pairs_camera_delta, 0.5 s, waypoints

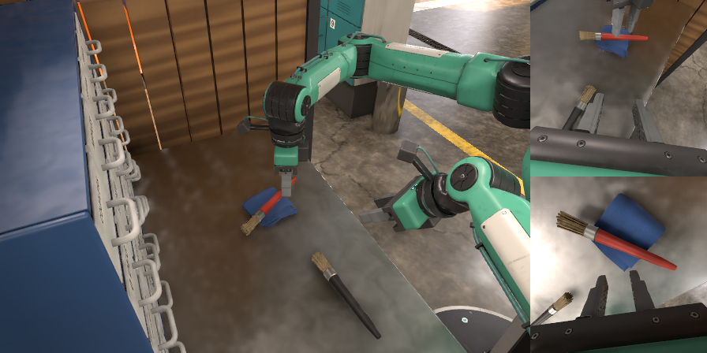R 48 20 868, 3 79 61, 7 -61 79, 31. L 203 62 712, -48 22 85, 71 -47 53, 40. Camera 673, -3 -76 -65

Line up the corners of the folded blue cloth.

R: position x=+21 y=-74 z=-31 rotation rx=+1.0 ry=-7.2 rz=-5.6 grip=+28 | L: position x=+0 y=+0 z=+0
